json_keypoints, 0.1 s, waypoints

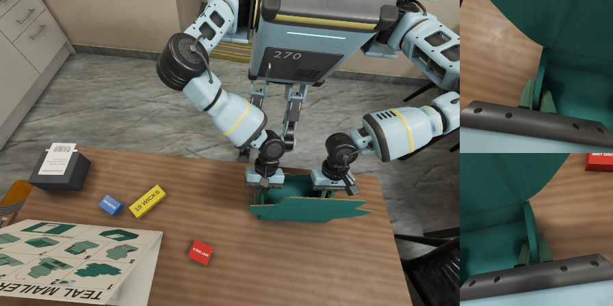R 581 -100 822, 56 2 -83, 7 -100 3, 10. L 561 110 832, 46 11 -88, 6 -99 -10, 12. Base. Camera 782 -209 1497, -48 -1 -87, -10 99 4
{"right": {"points": [513.6, -102.5, 921.6, 579.4, -85.4, 821.6, 581.6, -115.6, 822.5]}, "left": {"points": [505.8, 96.5, 937.4, 561.7, 93.7, 830.1, 559.9, 125.8, 833.2]}, "base": [0.0, 0.0, 0.000]}

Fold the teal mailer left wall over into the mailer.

{"right": {"points": [512.2, -100.2, 919.3, 578.3, -75.7, 819.4, 582.0, -121.8, 821.3]}, "left": {"points": [502.2, 99.5, 928.7, 568.9, 95.0, 827.9, 567.0, 124.5, 829.7]}, "base": [0.1, 0.5, 0.000]}
